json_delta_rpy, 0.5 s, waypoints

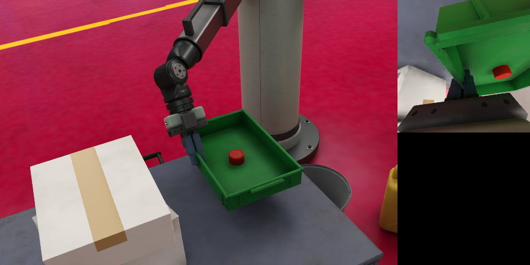R 928 -170 651, 51 31 -80, -52 85 -1, 9. Camera 1712 13 1307, -79 -17 -58, -14 98 -10

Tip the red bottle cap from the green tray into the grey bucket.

{"arm": {"position": {"x": -8.6, "y": 9.8, "z": 3.7}, "rotation": {"roll": 0.5, "pitch": 0.1, "yaw": 1.5}, "grip": 0.00}}
